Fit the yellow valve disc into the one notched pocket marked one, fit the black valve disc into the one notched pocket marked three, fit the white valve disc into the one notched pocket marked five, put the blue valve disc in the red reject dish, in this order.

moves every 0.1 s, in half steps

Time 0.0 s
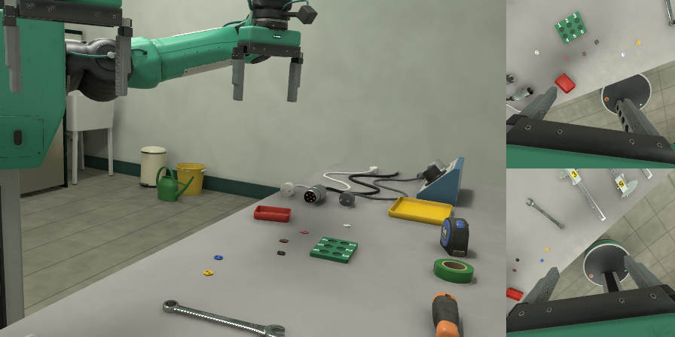C512 R445510395500600500414500449110e357470367 L506515476500600499414499449110e498481567

R496498500 L496498502
L496502498500496500500
L494506494500490498500
L492514488498482498500
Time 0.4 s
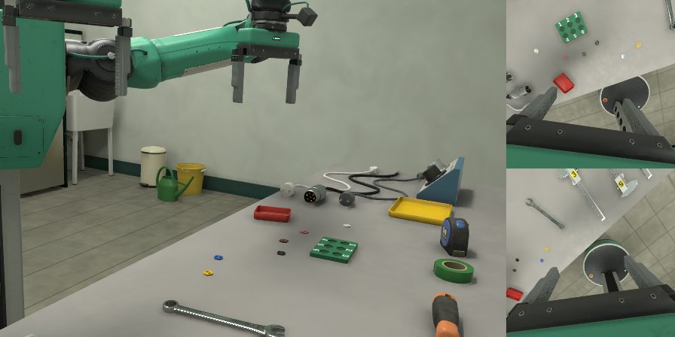C512 R445510395500600500414500449110e357470367 L505516475500600499417500445110e498481566

L489522480496472498500
L489528476498466498500
L489528474498464496460
L487530475496464496460
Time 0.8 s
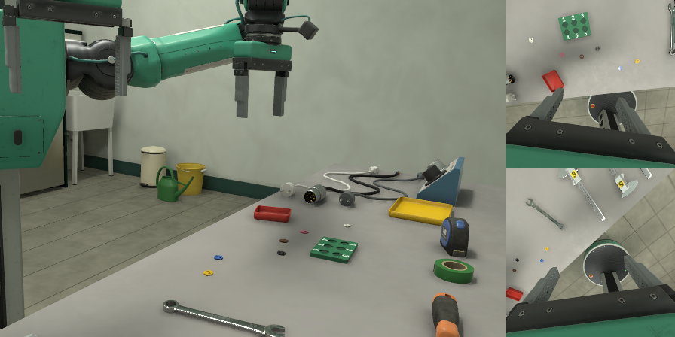C512 R445510395500600500414500449110e357470367 L503523469503600498434500425079e499479564

L487530475496464496460e503476482
L487528475498464496460
L487528475498464496468
L487530475496464496500
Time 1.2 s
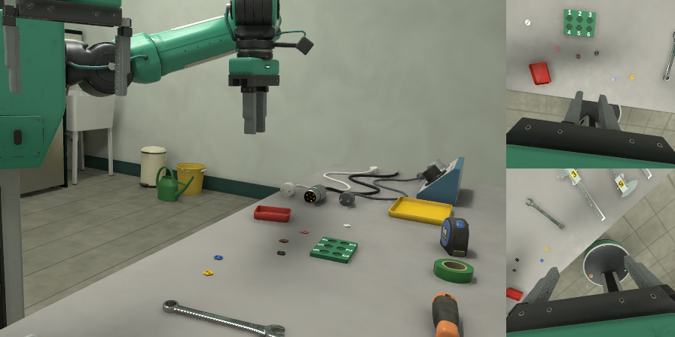C512 R444510395500600500414500449110e357470367 L501530464506600497457500410026e500473559

L489530474496462496500
R498498502 L489528476498464496500
L487528475498464496500
L487528475498464494500
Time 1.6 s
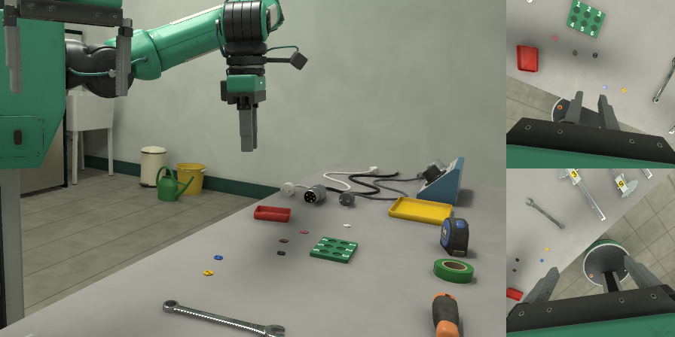C512 R445510395500600500414500449110e357470367 L499537458509600498484500401026e501465551

L487530475500462494500
L487530477500462496500
L489528476498464496500
L489528476498464496500
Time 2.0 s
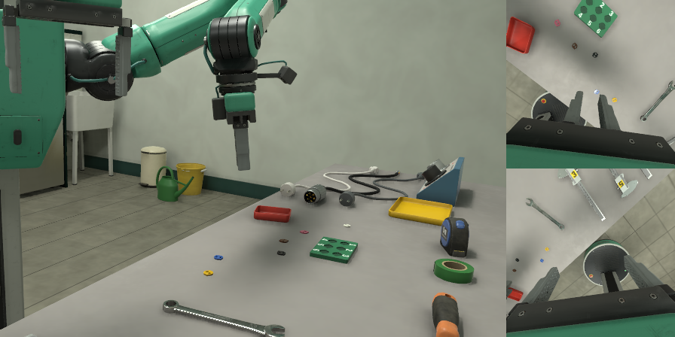C512 R445510395500600500414500449110e357470367 L496544452512599501512500401026e501456540

L487528477500464496500
L487528477500464496500
L487528475500464494500
L487530477500464496500
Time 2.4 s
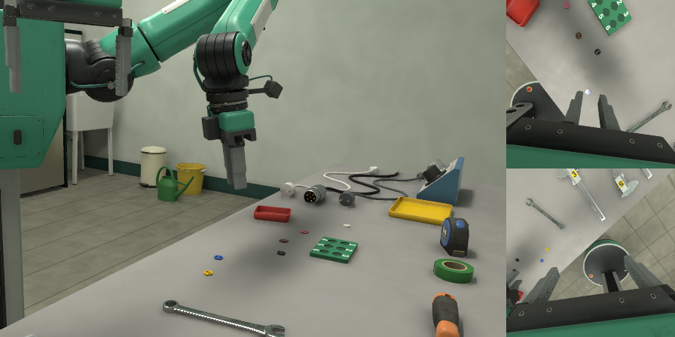C512 R445510395500600500414500449110e357470367 L494551447515599506539500408026e501450525

L487530477500464496500
L487530477500462496500
L487528475502462496500e507508436
L485528477502464496500e522534449
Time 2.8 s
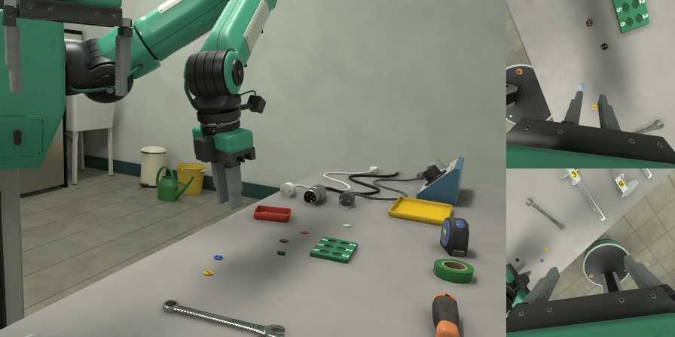C512 R445510395500600500414500449110e357470367 L491558441515598512564500423026e501449510

L487530478502464498500e524542457
L487530477502464498500e514528449
L485530477502464496500e514532449
L483530477502464496500e514534453
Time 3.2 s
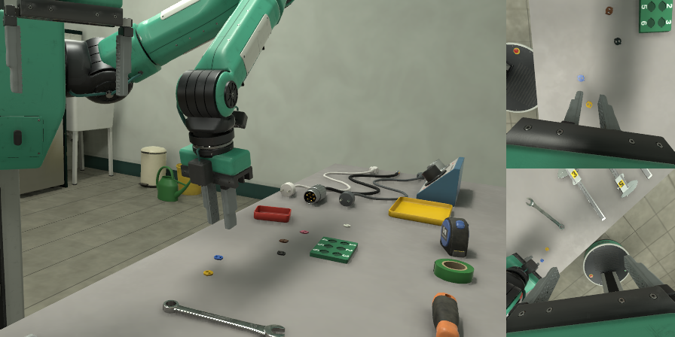C512 R445510395500600500414500449110e357470367 L489565436512598518583500444026e505456500

L487532478502462498500
L487532478502464498500
L485532479502464498500
L487530480502466498500
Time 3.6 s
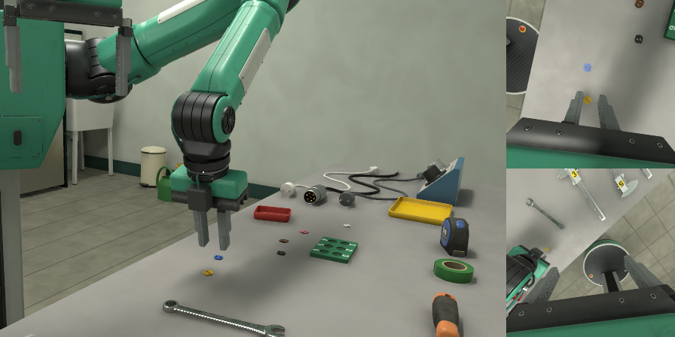C512 R445510395500600500414500449110e357470367 L486573431508597523595500469026e505460489

L489526486502470500500
L492522492500478500500
L496516496500486500500
L496508500500492500500
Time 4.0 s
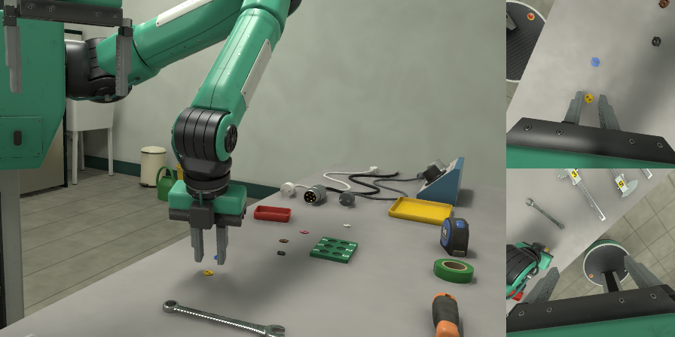C512 R445510395500600500414500449110e357470367 L485577430504597525599500483026e504463483

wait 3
L498498500
hold
L496496500
hold
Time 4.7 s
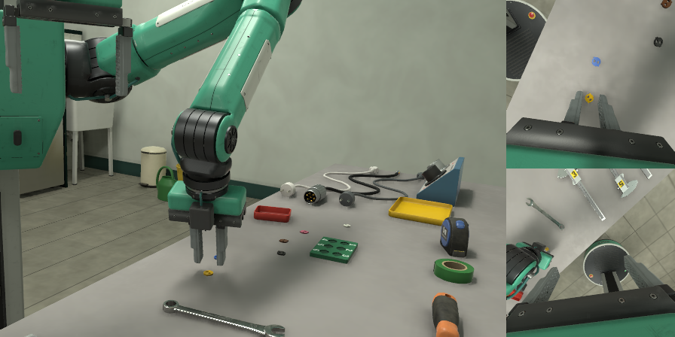C512 R445510395500600500414500449110e357470367 L485578430504597525599500485026e504463483

hold
L496500502
L496512502500500498500
L496524504
L498522502
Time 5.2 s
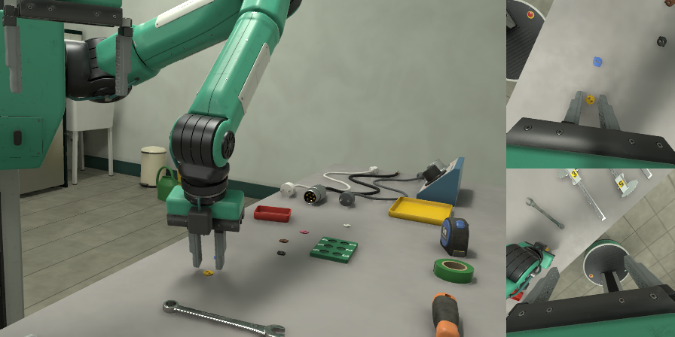C512 R445510395500600500414500449110e357470367 L485580430504597525599499485026e504464482

L498512500500498500500
L498504502
hold
hold
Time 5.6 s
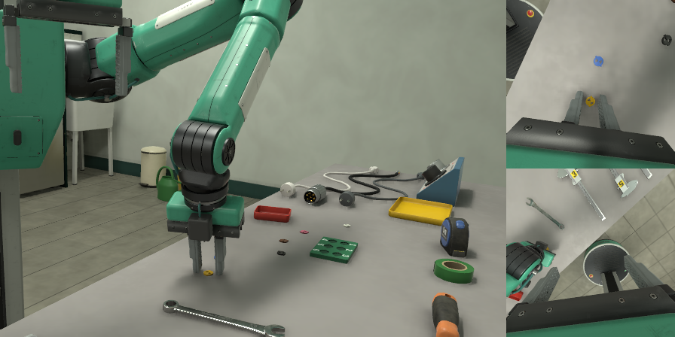C512 R445510395500600500414500449110e357470367 L485582430504597525599500486026e504465481

hold
L498500502500500500492
hold
hold
hold
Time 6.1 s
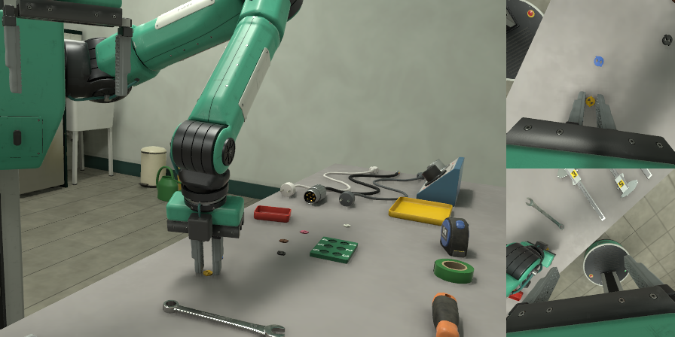C512 R445510395500600500414500449110e357470367 L485582430504597525599500485018e504465481

L500500502500500498495
hold
hold
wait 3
L500484502
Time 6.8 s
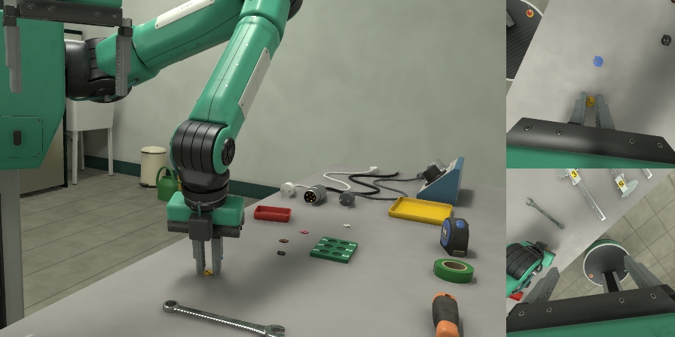C512 R445510395500600500414500449110e357470367 L485582430504597525599499485015e504465481

L506468508500502500500
L529460523500506500500
L554464538500508500500e517498565
L572476547500510500500
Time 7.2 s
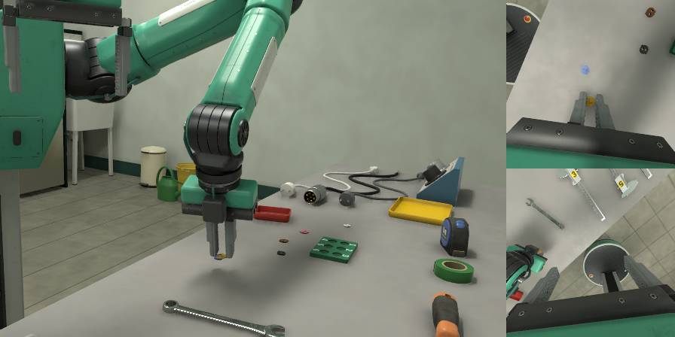C512 R445510395500600500414500449110e357470367 L492575434505597525598499482015e506462491

L580488553500510500500
L582494553502510500500
L582496553502510500500
L582498553500510498500
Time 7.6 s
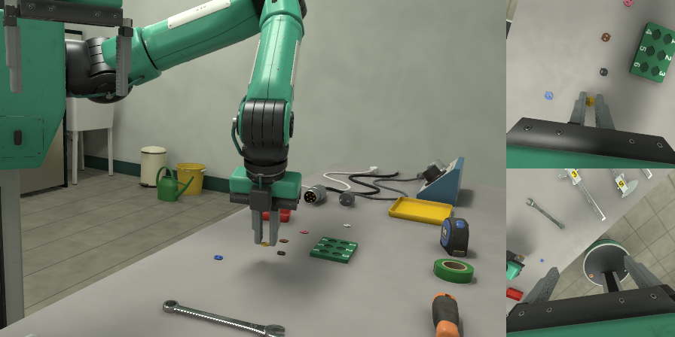C512 R445510395500600500414500449110e357470367 L511574445506597524597500474015e510465507

L582498555500510498500e510526562
L582496555502510498500
L582498553502510498500
L582498553500510500500
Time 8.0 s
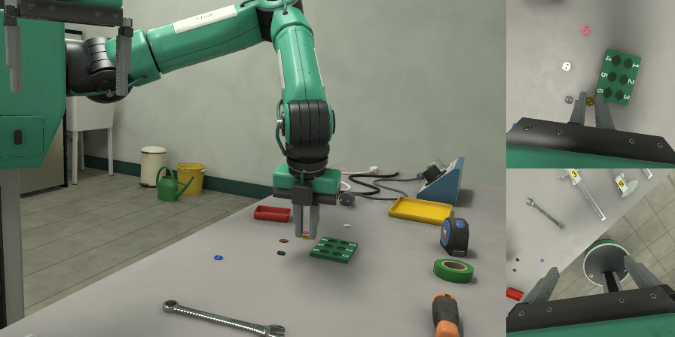C512 R445510395500600500414500449110e357470367 L527574455509597524595499468015e511470521

L580498553500508500500
L572502547500508498500
L560508540502508498500
L539512526502506498500
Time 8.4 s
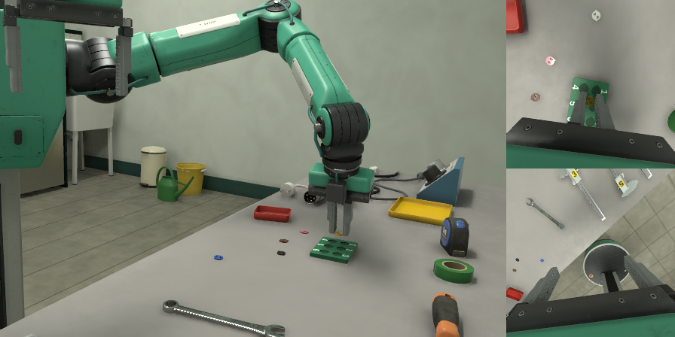C512 R445510395500600500414500449110e357470367 L546575467510597523592499461015e512475530

L517512513
L504506504
hold
hold
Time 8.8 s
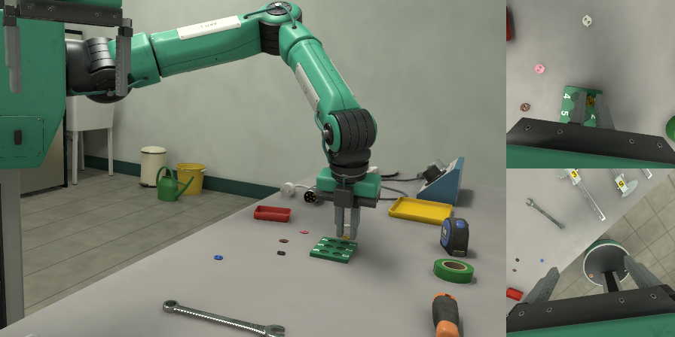C512 R445510395500600500414500449110e357470367 L549577468511597523592499460015e512476530

hold
hold
L496506502
L496512504498498502500
L496510502
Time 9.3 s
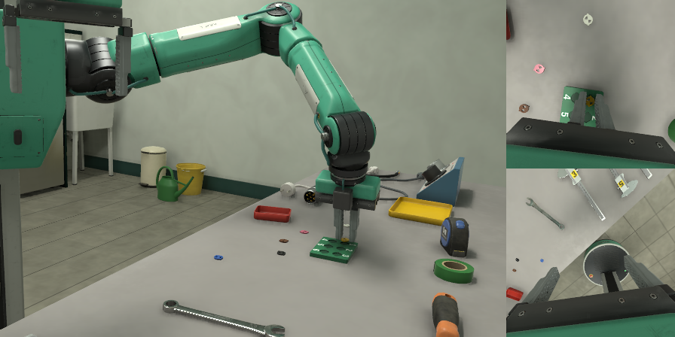C512 R445510395500600500414500449110e357470367 L548579468510597523592500460015e512476530

L498506500
hold
L496498502
hold
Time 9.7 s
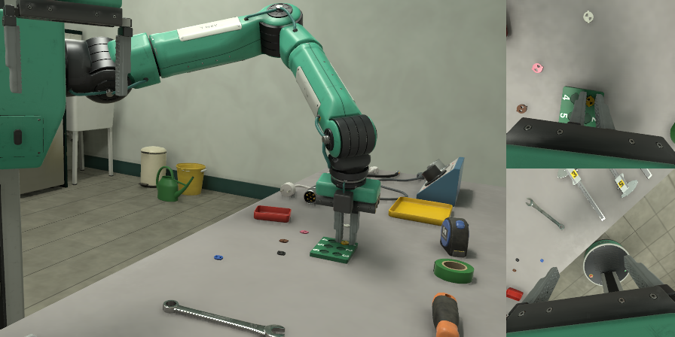C512 R445510395500600500414500449110e357470367 L549580468510597523592500461015e512477529

hold
hold
hold
L498498500500500500506
hold
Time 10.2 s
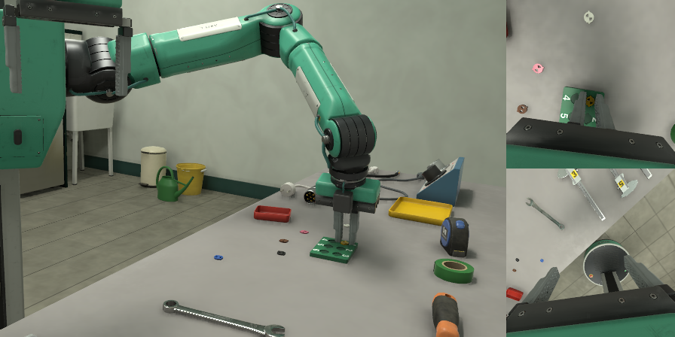C512 R445510395500600500414500449110e357470367 L548580468510597522592500461022e512477529

hold
hold
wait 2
L494484500500496498500e500502502
L486470499500490498505
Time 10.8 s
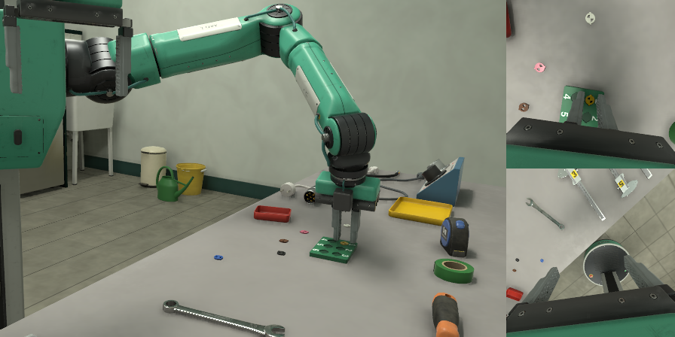C512 R445511395500600500414500449110e357470367 L548578468510597523593499463021e512477530

L463468487500482500500
L439476478500474500500
L427484471500468500500
L421492471500466500500
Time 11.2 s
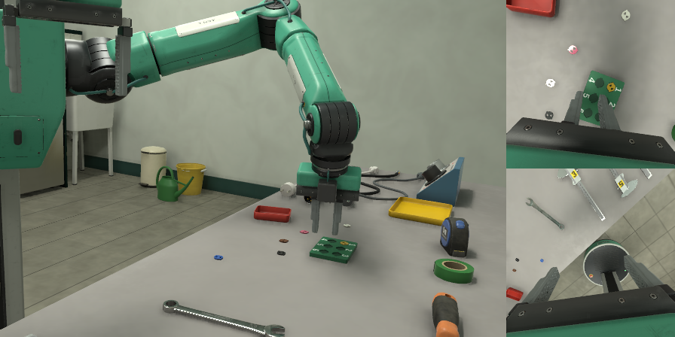C512 R445510395500600500414500449110e357470367 L535574463505597524598500483026e511473528

L419498471500466500500
L421502469500466500500
L429510473500470500500
L441518478500474502500
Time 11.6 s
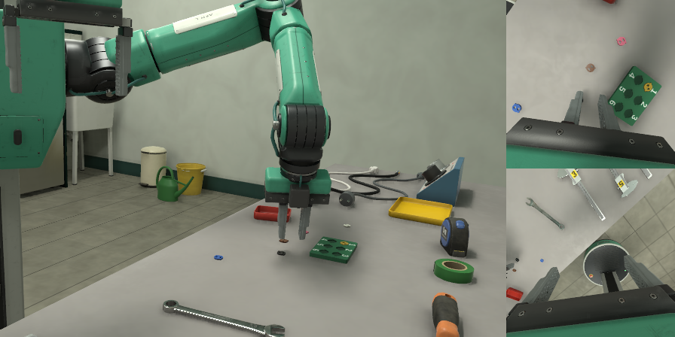C512 R445510395500600500414500449110e357470367 L519576457499597525600499506026e511469521

L463518487498482502500
L484516495498490500500
L494510500
hold
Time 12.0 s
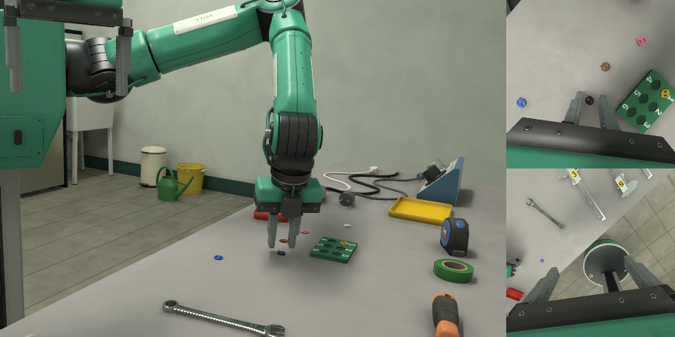C512 R445510395500600500414500449110e357470367 L516579456497597525599500513026e512470517

hold
hold
hold
L498506500500498500500
L496512500500496500500
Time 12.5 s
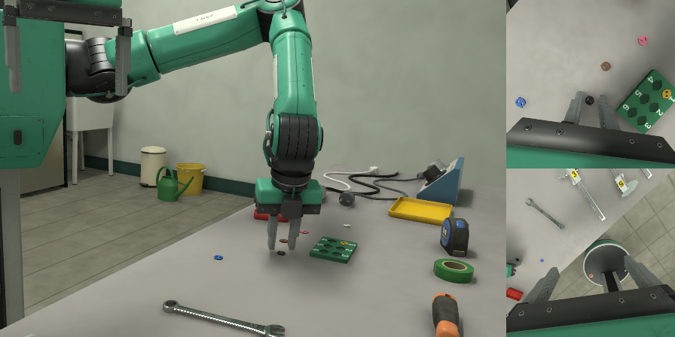C512 R445510395500600500414500449110e357470367 L516581456496597525599500514026e512470517

L496514500
L498510502
hold
L498502502
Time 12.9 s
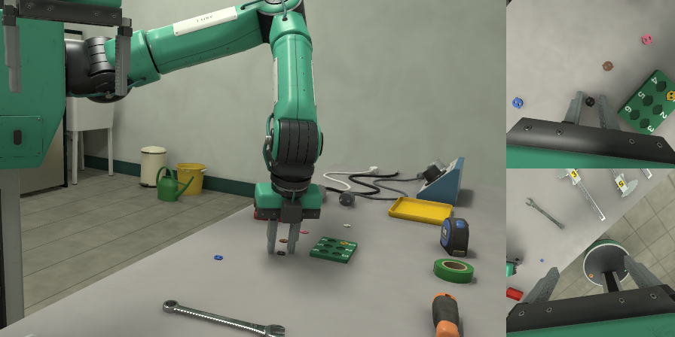C512 R445510395500600500414500449110e357470367 L516582456496597525599500515026e512471516

hold
hold
L498502502500500500492
hold
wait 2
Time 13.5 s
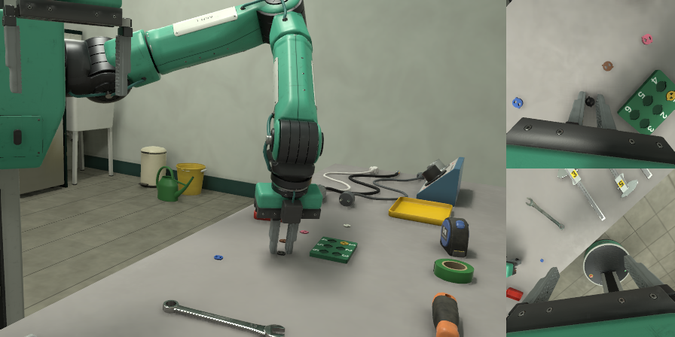C512 R445510395500600500414500449110e357470367 L516582456496597524599501515018e512471516

L498502502500500498495
hold
hold
hold
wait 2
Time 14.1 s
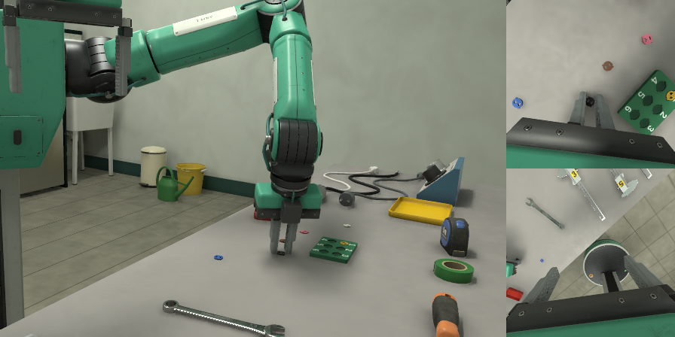C512 R445510395500600500414500449110e357470367 L516582456496597524599500515016e512471516

L498490502500502500500
L500480502500508500500e498498506
L506472500502518500500e498496506
L514470499502526500500
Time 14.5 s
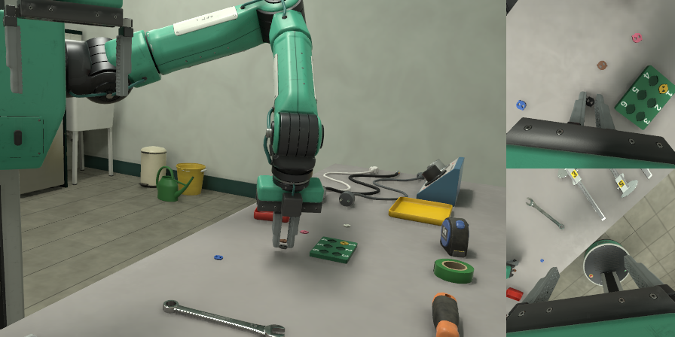C512 R445511395500600500414500449110e357470367 L517579456497597525600501508016e512471518

L526474499500530498500
L532482499500532498500
L536488499500534500500
L538492498500534500500
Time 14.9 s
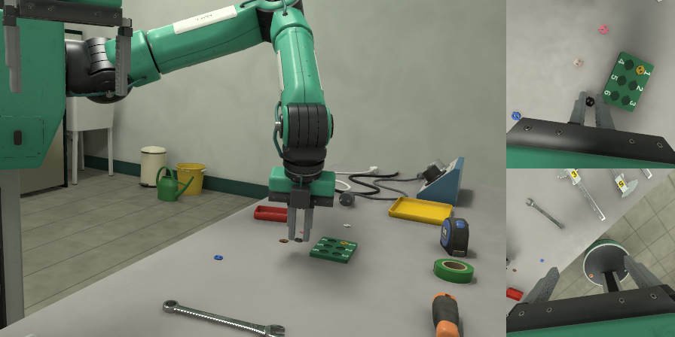C512 R445510395500600500414500449110e357470367 L525575455505597524598500481016e511470519

L536494499500532500500
L536496499500532500500
L536498499500534498500
L536500499500534498500
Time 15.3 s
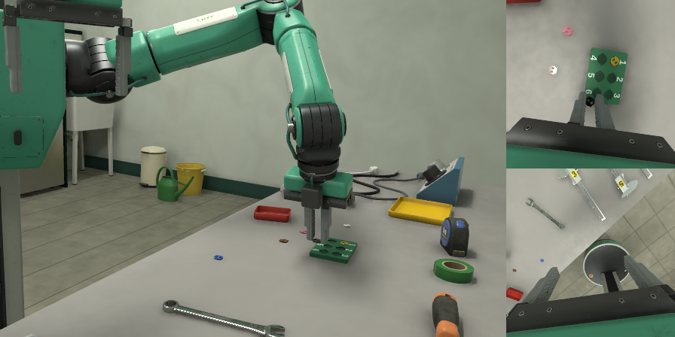C512 R445510395500600500414500449110e357470367 L533575455511597522590499456016e512471520

L536500497500532500500
L536502497500532500500
L532506499500530498500
L522508499500526498500
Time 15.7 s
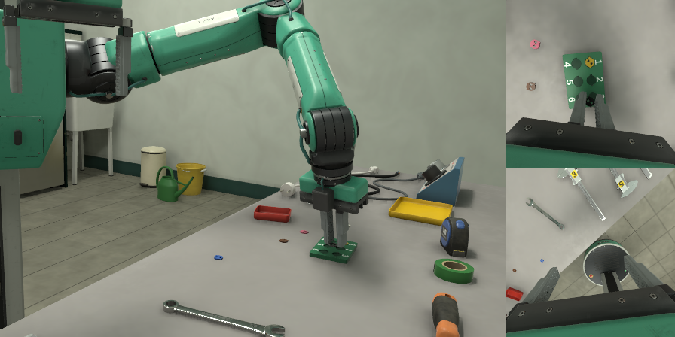C512 R445510395500600500414500449110e357470367 L541577454516597519577499437016e512472520

L512508500500518500500
L504508500500510500500
hold
L498500500
